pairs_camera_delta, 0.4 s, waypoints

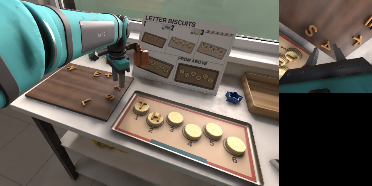R -91 -49 657, -5 76 65, -56 -56 61, 48. Camera 448, 4 -76 -65

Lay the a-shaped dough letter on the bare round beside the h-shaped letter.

position x=-2 y=+20 z=+16 rotation rx=+0.0 ry=+0.3 rz=+0.3
